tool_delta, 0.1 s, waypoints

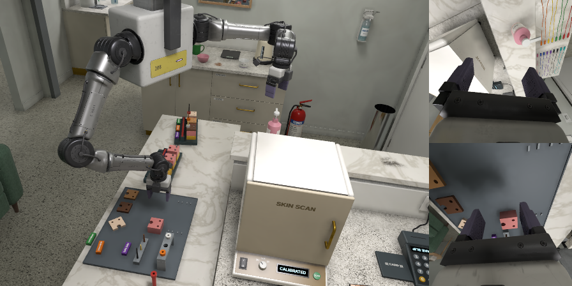R -170 1026 1093, 0 100 0, 99 0 -15, 68. L 291 574 1260, 0 100 0, 62 0 79, 94. Base. Camera 1134, 4 56 83, 100 -7 0

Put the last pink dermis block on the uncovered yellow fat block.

R420509515500500500500 L500500500 B500500500
